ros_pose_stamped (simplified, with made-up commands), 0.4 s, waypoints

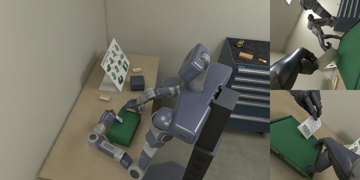R 414 -22 92, 2 0 -100, 93 36 2, 73, tips 15 3 125, 24 90 125, 6 91 125, -9 40 66, -21 39 60. L 491 103 160, 52 -74 -43, 38 65 -66, 0, tips 15 -42 124, 24 -54 125, 4 -50 125, -10 -43 56, -22 -42 51. Base. Camera -141 816 1241, 39 -62 -68, -83 -55 2
right_pose: {position: {x: 0.4140, y: -0.0218, z: 0.0919}, orientation: {x: 0.564, y: 0.826, z: 0.007, w: 0.010}}
right_gripper: {position: 0.0727}
right_thumb: {thumb_x: 0.0146, thumb_y: 0.0030, thumb_z: 0.1247}
right_index: {index_x: 0.0237, index_y: 0.0904, index_z: 0.1253}
right_middle: {middle_x: 0.0060, middle_y: 0.0909, middle_z: 0.1251}
right_ring: {ring_x: -0.0095, ring_y: 0.0403, ring_z: 0.0661}
right_little: {little_x: -0.0213, little_y: 0.0391, little_z: 0.0599}
left_pose: {position: {x: 0.4912, y: 0.1029, z: 0.1604}, orientation: {x: 0.057, y: 0.842, z: -0.415, w: 0.340}}
left_gripper: {position: 0.0000}
left_thumb: {thumb_x: 0.0146, thumb_y: -0.0418, thumb_z: 0.1240}
left_index: {index_x: 0.0235, index_y: -0.0538, index_z: 0.1248}
left_middle: {middle_x: 0.0039, middle_y: -0.0504, middle_z: 0.1252}
left_ring: {ring_x: -0.0099, ring_y: -0.0431, ring_z: 0.0557}
left_little: {little_x: -0.0217, little_y: -0.0416, little_z: 0.0511}
base: {forward: 0.0000, left: 0.0000, turn_left: 0.000}

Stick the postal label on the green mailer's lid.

right_pose: {position: {x: 0.4133, y: -0.0216, z: 0.0865}, orientation: {x: 0.566, y: 0.824, z: -0.001, w: 0.001}}
right_gripper: {position: 0.0753}
right_thumb: {thumb_x: 0.0147, thumb_y: 0.0031, thumb_z: 0.1248}
right_index: {index_x: 0.0235, index_y: 0.0910, index_z: 0.1254}
right_middle: {middle_x: 0.0072, middle_y: 0.0953, middle_z: 0.1264}
right_ring: {ring_x: -0.0095, ring_y: 0.0403, ring_z: 0.0663}
right_little: {little_x: -0.0209, little_y: 0.0395, little_z: 0.0601}
left_pose: {position: {x: 0.4766, y: 0.0983, z: 0.1705}, orientation: {x: 0.033, y: 0.852, z: -0.427, w: 0.299}}
left_thumb: {thumb_x: 0.0164, thumb_y: -0.0599, thumb_z: 0.1169}
left_index: {index_x: 0.0218, index_y: -0.0457, index_z: 0.1215}
left_middle: {middle_x: 0.0053, middle_y: -0.0406, middle_z: 0.1199}
left_ring: {ring_x: -0.0100, ring_y: -0.0434, ring_z: 0.0555}
left_little: {little_x: -0.0210, little_y: -0.0408, little_z: 0.0519}
base: {forward: 0.0005, left: 0.0001, turn_left: -0.001}
